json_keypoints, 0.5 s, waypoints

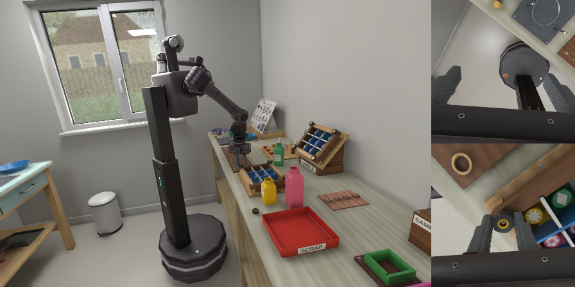R 123 -475 74, 0 1 -100, 46 -89 0, 28. L 443 255 406, 0 0 -100, 0 -100 0, 110. Base. Camera -640 -1281 552, 57 76 -30, 78 -62 -10
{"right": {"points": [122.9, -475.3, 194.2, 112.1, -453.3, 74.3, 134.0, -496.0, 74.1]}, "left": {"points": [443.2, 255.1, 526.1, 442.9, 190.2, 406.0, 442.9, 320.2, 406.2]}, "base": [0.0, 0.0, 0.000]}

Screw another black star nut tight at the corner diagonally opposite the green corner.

{"right": {"points": [123.3, -475.2, 194.3, 124.2, -456.2, 74.4, 122.6, -493.0, 74.2]}, "left": {"points": [443.1, 255.6, 526.2, 442.8, 190.7, 406.1, 442.7, 320.7, 406.3]}, "base": [-0.2, -0.1, -0.001]}
